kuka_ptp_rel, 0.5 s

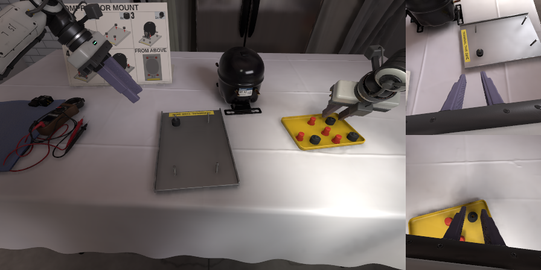R joints 111 50 -124 85 -104 51 56, 660 -376 797, 56 -13 -82, -22 -97 0, 36. L joints 86 32 -61 44 -80 95 -68, 630 229 870, 7 -54 -84, -99 -13 0, 36. Torso joints 195. Base. Head 3 44. Camera 153 5 1169, 72 4 -69, 6 -100 0

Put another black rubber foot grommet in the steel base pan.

R: PTP_REL {A1 -1.05, A2 -0.08, A3 -0.19, A4 -0.12, A5 -0.92, A6 -0.89, A7 0.76}
R: GRIP(33.0)
L: PTP_REL {A1 0.01, A2 -0.06, A3 -0.01, A4 -0.12, A5 -0.01, A6 0.01, A7 -0.06}
